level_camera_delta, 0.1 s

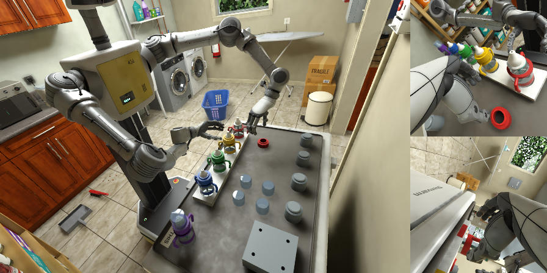R -13 606 819, 94 30 -17, 18 0 98, 78, tips 11 4 134, 25 98 135, 6 98 135, -11 98 131. L 167 526 727, 0 100 1, 84 0 55, 66, tips 12 -10 134, 24 -92 135, 6 -92 135, -12 -93 131. Base. Camera 658, -10 60 80, 99 16 0

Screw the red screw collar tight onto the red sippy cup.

R500500500t500500500i500501500m500500500 L511516503499446499501t500501500i500499500m500500500r500500500 B500500500
